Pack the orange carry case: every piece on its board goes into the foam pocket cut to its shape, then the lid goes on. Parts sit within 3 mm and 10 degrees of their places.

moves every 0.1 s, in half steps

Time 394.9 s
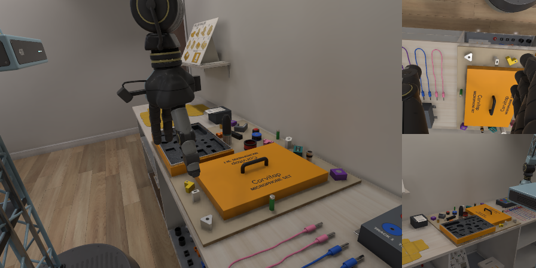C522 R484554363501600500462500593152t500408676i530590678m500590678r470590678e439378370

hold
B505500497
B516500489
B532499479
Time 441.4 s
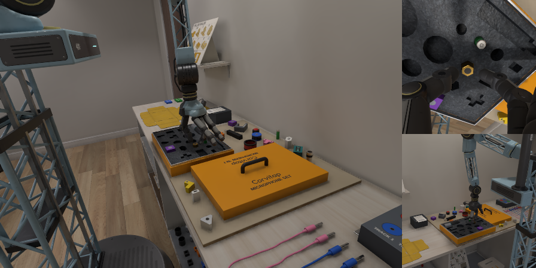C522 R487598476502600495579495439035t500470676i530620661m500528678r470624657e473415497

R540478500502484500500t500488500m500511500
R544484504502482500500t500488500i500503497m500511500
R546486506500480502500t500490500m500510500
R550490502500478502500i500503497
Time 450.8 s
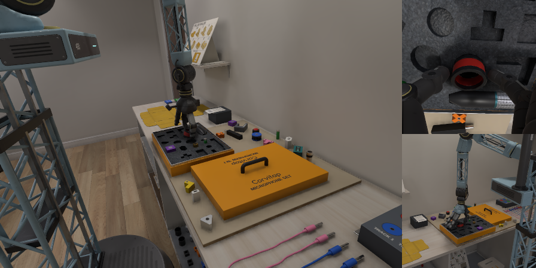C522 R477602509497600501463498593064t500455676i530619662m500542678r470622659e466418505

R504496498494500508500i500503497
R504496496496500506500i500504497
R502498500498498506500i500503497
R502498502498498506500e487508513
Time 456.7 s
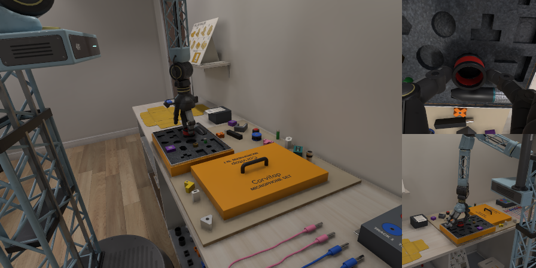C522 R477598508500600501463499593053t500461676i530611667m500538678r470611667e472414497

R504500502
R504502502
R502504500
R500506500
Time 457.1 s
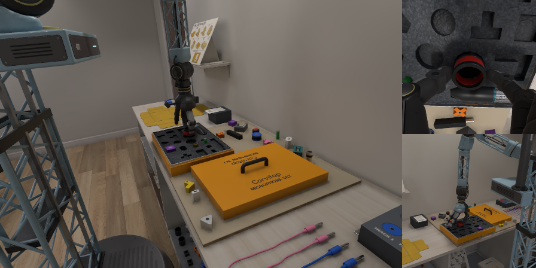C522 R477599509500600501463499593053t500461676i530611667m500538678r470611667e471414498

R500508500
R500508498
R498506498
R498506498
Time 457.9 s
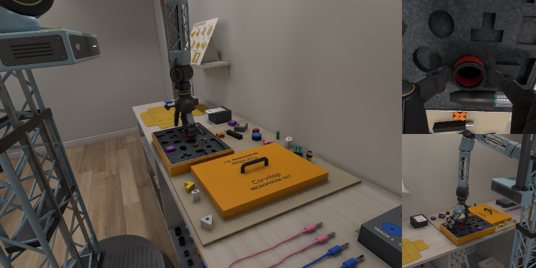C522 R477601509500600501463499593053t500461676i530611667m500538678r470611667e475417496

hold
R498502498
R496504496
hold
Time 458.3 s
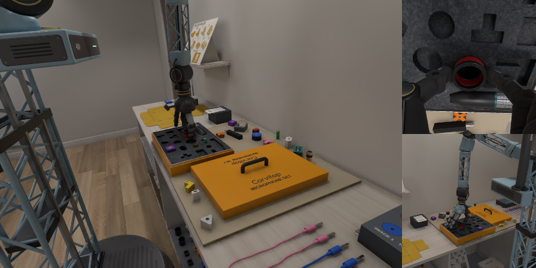C522 R477602508500600501463499593053t500461676i530611667m500538678r470611667e476417495

R498502498t500502500i500499500m500496499
Rt500501500i500499500m500498500
Rt500499500i500501500m500501500
R500500500i500501500
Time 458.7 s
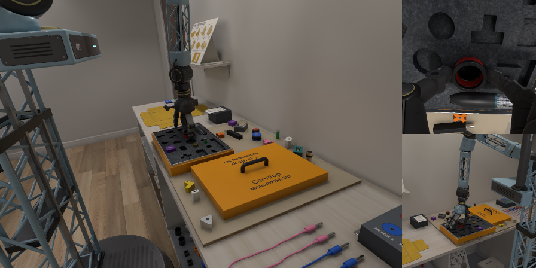C522 R476602508500600501463499593055t500460676i530612667m500539678r470611667e477418494

Rt500499500m500501500
Rt500499500m500501500
Rt500497500m500503500
Rt500496500
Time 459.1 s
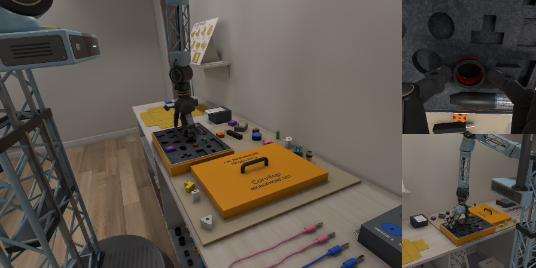C522 R476602508500600501463499593057t500459676i530611667m500540678r470611667e477418494

Ri500505496r500505497
Ri500509493r500509493
Ri500510492r500510492
Ri500508494r500508493
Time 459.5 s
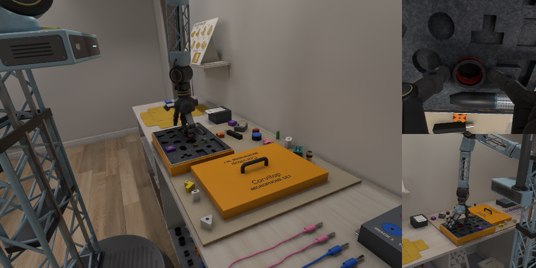C522 R476602508500600501463499593062t500456676i530620661m500542678r470620661e477418494

Ri500505496r500506496
Ri500503497
Rr500502499
R502496500
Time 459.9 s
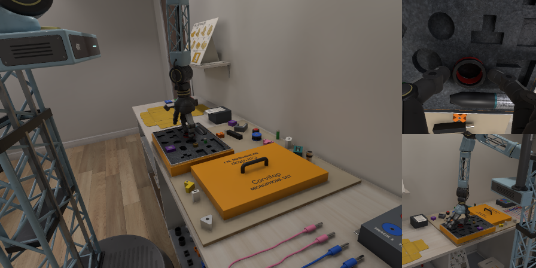C522 R476602508500600501463499593062t500456676i530624657m500542678r470625657e477418494

R506482500i500501499
R516468499500498500500t500502500m500498500
R550470498500486500500i500500501m500496499e436476551
R588482496500470500500t500503500i500497503m500495499r500497503
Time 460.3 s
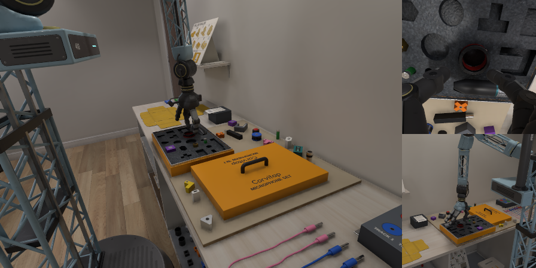C522 R484596508500600502456498590059t500457676i530625657m500539678r470624657e468413500

R616492495498452500500t500501500i500500501m500499500r500500499
R630498494498438500500r500501499e501530514
R634500494500432498500r500502498e526534493
R634502494500432498500i500501499e541538480
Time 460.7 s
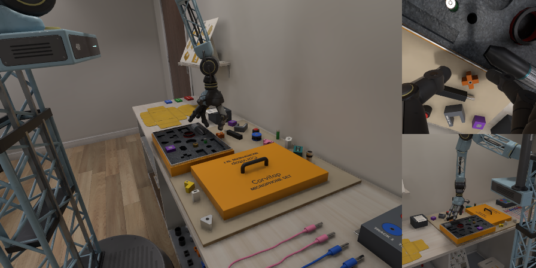C522 R512596507499600501420499560058t500458676i530624657m500539678r470625657e468418503

R634502494500432498500e549538472
R634500496502434498500e554540464
R634500494502434498500e556542457
R632502494500434498500e562548449
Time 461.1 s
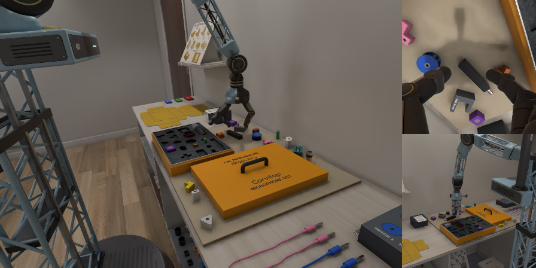C522 R541596506499600500401499513058t500458676i530625657m500539678r470624657e479427496

R622514497500444500500e567552435
R608524497502460500500e571558425
R570534497502478498500e553552440
R532536499e532540463
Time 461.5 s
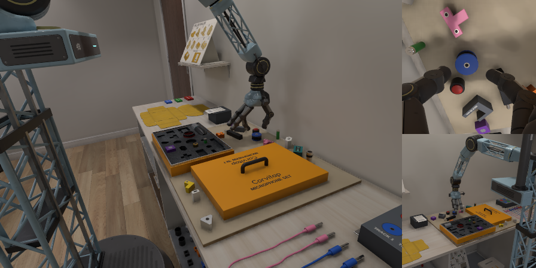C522 R560601505498600499401498487058t500458676i530625657m500539678r470624657e493440483

R506524502
hold
hold
hold
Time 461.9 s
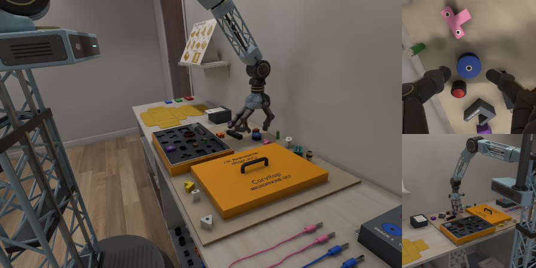C522 R561604505499600500401499487058t500458676i530625657m500539678r470624657e494443481

hold
hold
R500512500e510512490
R500526500t500502500m500498500e513522483
R500532500t500501500e513528485
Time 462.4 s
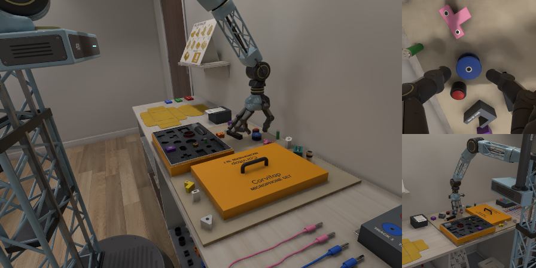C522 R561606505499600500401499487057t500458676i530625657m500539678r470624657e496445479

R498528500t500503500i500496504m500496500r500496503e509522488
R498516498i500500501m500498500r500501500e506512492
R500504500t500506500m500495500r500501499e502504498
Rt500508500m500492500
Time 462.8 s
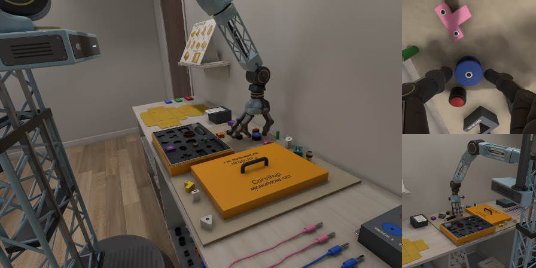C522 R561610505499600500401499488052t500460676i530624658m500536678r470623658e497448477

Rt500511500i500501499m500490500
Rt500504500m500499500
Rt500501499i500499500m500497499r500497503
Ri500498502r500495505
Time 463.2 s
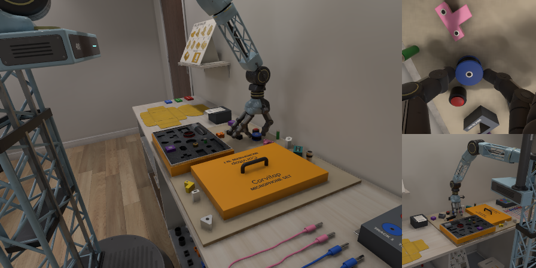C522 R561610505499600500401499488044t500466676i530623659m500533679r470624657e497448477

R500496500i500498502r500493506
R498474498t500503500i500499500m500495499e503472486
R490450496i500499500r500498502e507446474
R470432493i500499501r500497502e506420462
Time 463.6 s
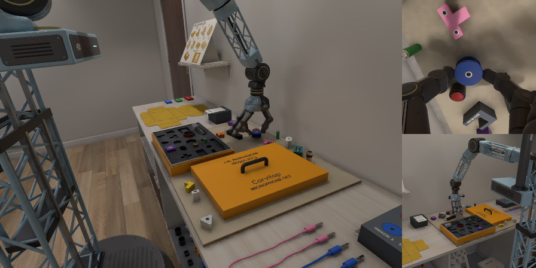C522 R560605505500600500401500488044t500465676i530618663m500532678r470617663e498442475

R441432489t500503499i500495503e502408458
R409442484e489404472
R385458479i500497502r500498501e472410499
R371474476i500499501e465424516
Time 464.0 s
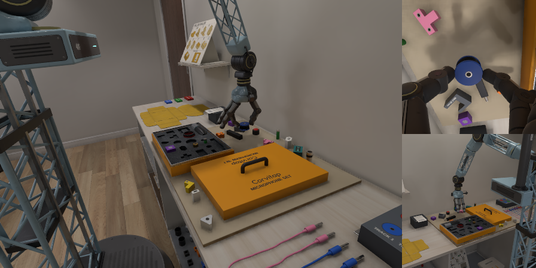C522 R542593501500600501401500488044t500465676i530613666m500532678r470614665e495422470

R367484476e463438524
R367494474e463452528
R365498474e463462532
R365500474e462470536
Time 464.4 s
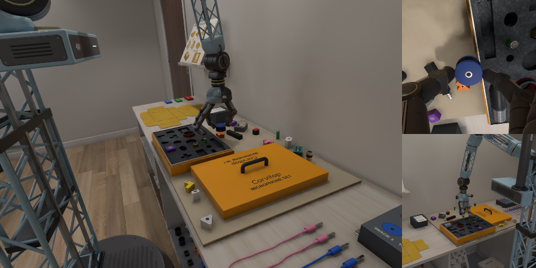C522 R513591496500600501401500488044t500465676i530613666m500532678r470613666e487411476

R367500476e460476542
R375500476
R389502479
R425514485
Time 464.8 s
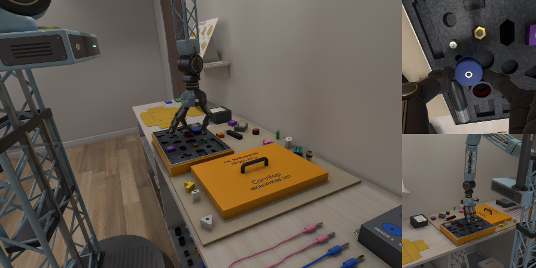C522 R486591491500600501401500488044t500465676i530613666m500532678r470613666e478407485

R462522492
R488518497500502502500
hold
R500498500
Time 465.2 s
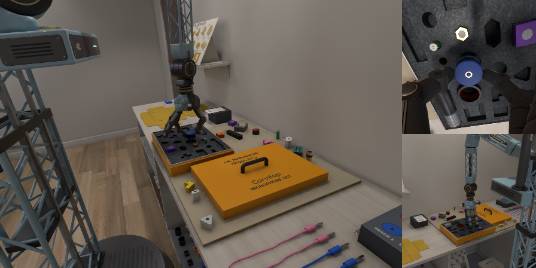C522 R481595490500600501401500488044t500465676i530613666m500532678r470613666e478410487

hold
R500500500
R500508500498500500500
R498516502496500500500
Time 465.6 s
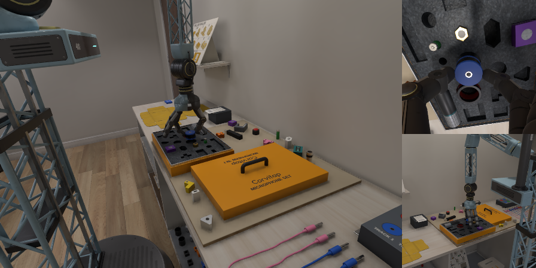C522 R480595490499600500401499488044t500465676i530613666m500532678r470613666e478410488

R498522502
R500524500t500502500m500497499
R500524498t500501500m500499500
R500518500t500499500m500501500
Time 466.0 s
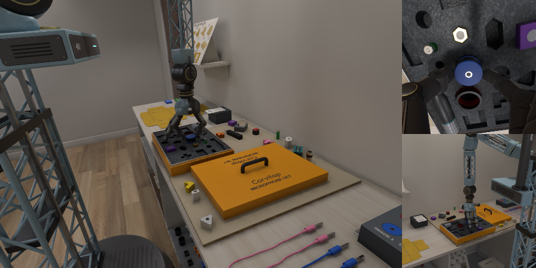C522 R480600490499600499401499488044t500465676i530613666m500532678r470613666e478415491

R500512500
Rt500499500m500501500
Rt500499500m500501500
R500500500t500497500m500503500
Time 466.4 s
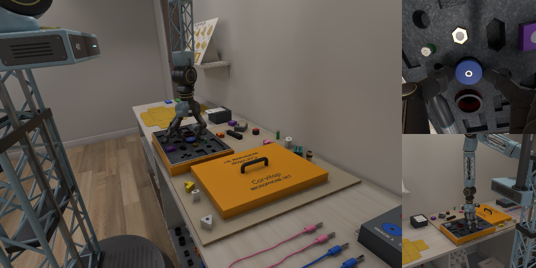C522 R480602490499600499401499488046t500464676i530613666m500533678r470613666e479417491

Rt500498500i500501499m500503500r500501499
Rt500498500i500506495r500506496
R500496500i500509493r500509494
R504482500t500496500i500509493m500504500r500508494
R512468499500502500500i500506495r500505496
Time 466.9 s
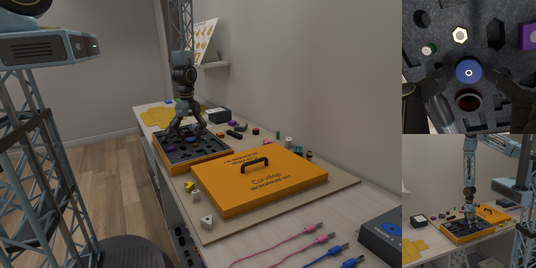C522 R481600491499600499401499488052t500461676i530621660m500537678r470622660e478415491

R542470498500508500500t500497500i500504497r500503497
R576482495500516500500
R606494495500528500500r500503497
R620498495500538500500r500504496
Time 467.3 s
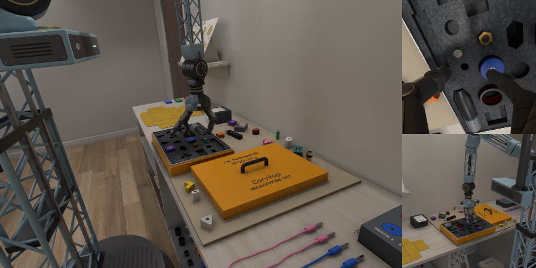C522 R495596490499600499400499501058t500459676i530625657m500540678r470622660e483412482

R624500494502544500500e542518450
R626500494502544500500
R626500494502544500500
R626500492500544498500
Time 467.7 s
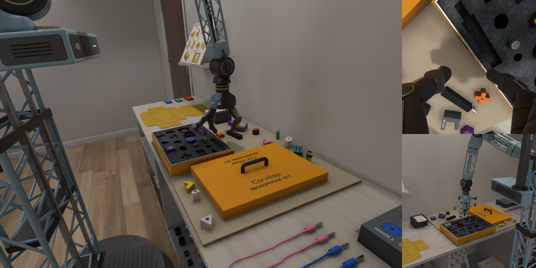C522 R523596489498600500406498533058t500459676i530625657m500540678r470622660e492417472

R626500492500544498500
R624502496502544498500e521542487
R624502494502544498500
R622506495500540498500t500502500m500498500r500503497
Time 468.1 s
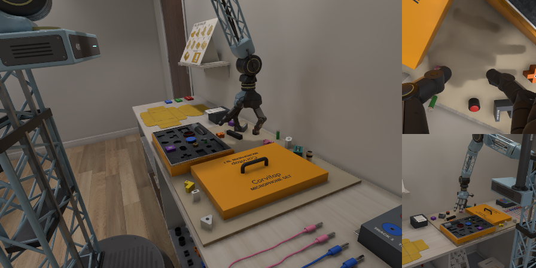C522 R550596487498600501422498563058t500459676i530625657m500540678r470622660e497426469

R612520495500532498500m500496499r500502498
R592536496500522498500t500503500i500498502m500496499
R556542495500512498500t500501500i500499501r500503497
R522538499t500499500m500501500r500505496
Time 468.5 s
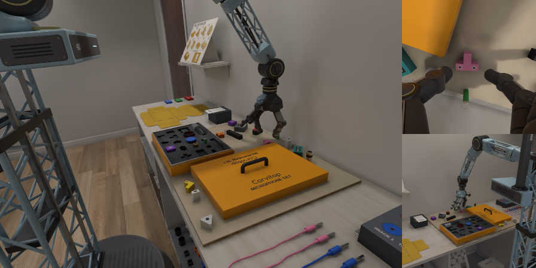C522 R570602486498600501435498576052t500460676i530624658m500536678r470620661e501442467

R504524502t500498500i500501499m500503501
hold
Ri500501499r500501499
Ri500502498
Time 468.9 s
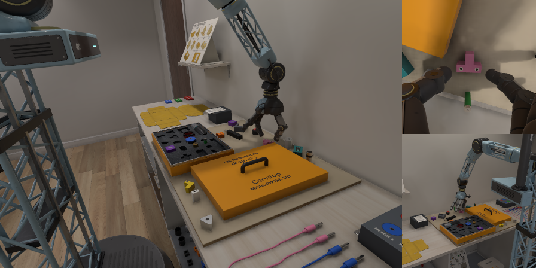C522 R570605486499600501435499576056t500459676i530623659m500539678r470625657e502445467

R498502500
R498514498
R498526498t500502500i500502498m500498500e498520506
R498530498i500501499m500496499r500499501
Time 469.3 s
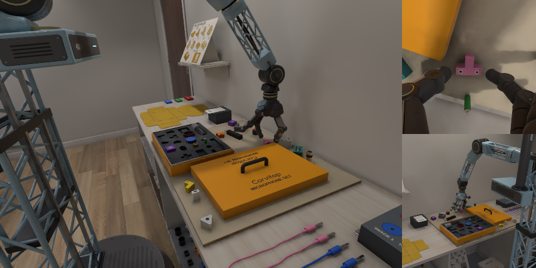C522 R570608486499600501435499576056t500459676i530623659m500538678r470625657e502447468

R500526500t500503500i500499501m500495499r500496504
R500516498i500502498m500497500r500500499
Rt500505500i500503497m500495500r500501499
Rt500508500m500493500
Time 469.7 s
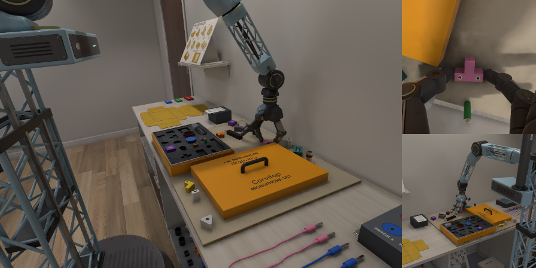C522 R570612486499600501435499576050t500461676i530622660m500534678r470622660e502451468

Rt500511500m500490500
Rt500501500m500498500
R500494500t500501499i500501499m500496499r500499500
R496474500i500499501m500496498r500498502
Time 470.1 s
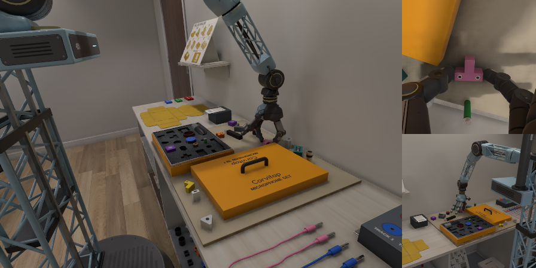C522 R570611486499600501435499576045t500464677i530621660m500533679r470622659e502450468

R488450503i500498501r500497502
R462432508i500499501
R433428513500504500500
R403442520500508500500i500496503r500502498
